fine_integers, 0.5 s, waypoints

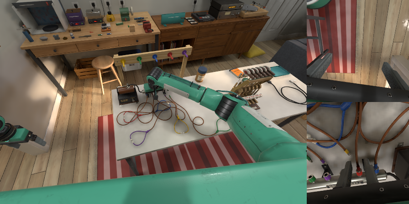R 689 -58 49, 25 4 -97, -16 99 0, 26. L 407 562 75, 0 0 -100, 0 100 0, 110. Base. Head -6 52. Camera 130 -5 691, 61 -6 -79, -10 -99 0
68928,-5760,4868,-2380,28803,335,2566,40654,56185,7546,1,-31390,29,11000,0,0,0,-1000,9060

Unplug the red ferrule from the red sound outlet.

68942,-5734,4685,-2413,28780,355,0,40618,56168,7563,0,-31405,15,11000,1,-8,-4,-976,9083
